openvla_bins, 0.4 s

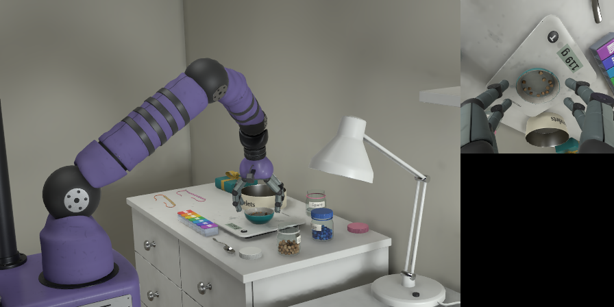R 80 142 1858, 9 91 42, -98 -1 22, 91, tips 18 -53 147, 18 54 147, -18 54 147, -18 -54 147. Camera 1426, -4 -98 -21

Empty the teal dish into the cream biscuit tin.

128 143 133 128 128 128 142 128 135 128 128 117 128 128 118 128 128 138 128
